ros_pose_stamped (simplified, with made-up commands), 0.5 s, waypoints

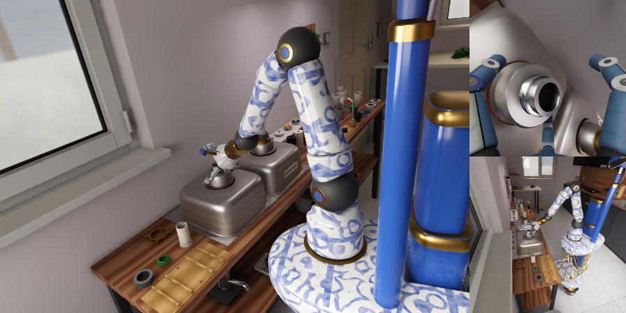R 504 -222 181, 71 -35 -61, -13 -92 38, 125, tips 0 -71 147, 61 35 146, -61 36 147. Base. Camera -7 677 688, 39 -82 -42, -92 -36 -14
pose: {position: {x: 0.5036, y: -0.2224, z: 0.1809}, orientation: {x: 0.898, y: 0.015, z: 0.390, w: 0.203}}
gripper: {position: 0.1252}
thumb: {thumb_x: 0.0000, thumb_y: -0.0707, thumb_z: 0.1469}
index: {index_x: 0.0610, index_y: 0.0349, index_z: 0.1463}
middle: {middle_x: -0.0612, middle_y: 0.0357, middle_z: 0.1468}
base: {forward: 0.0000, left: 0.0000, turn_left: 0.000}

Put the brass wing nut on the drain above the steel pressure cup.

pose: {position: {x: 0.5111, y: -0.1780, z: 0.2454}, orientation: {x: 0.896, y: 0.121, z: 0.372, w: 0.211}}
thumb: {thumb_x: 0.0000, thumb_y: -0.0715, thumb_z: 0.1468}
index: {index_x: 0.0610, index_y: 0.0348, index_z: 0.1462}
middle: {middle_x: -0.0613, middle_y: 0.0356, middle_z: 0.1467}
base: {forward: 0.0002, left: -0.0003, turn_left: -0.001}
